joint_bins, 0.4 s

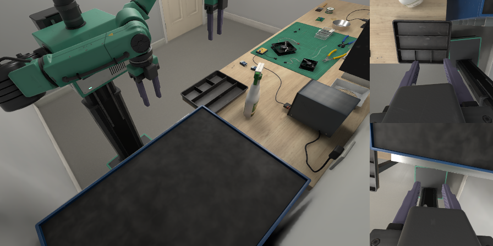R joints 113 20 -93 84 -69 97 -115, 390 14 329, 0 0 -100, 0 -100 0, 40. L joints 18 121 3 112 126 -96 20, 355 389 377, 2 0 -100, 0 -100 0, 45. Torso joints 799. Camera 812 -232 752, -48 43 -76, 73 68 -9

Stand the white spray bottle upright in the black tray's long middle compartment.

123 127 128 135 125 116 137 94 186 116 60 152 98 177 116 143 128
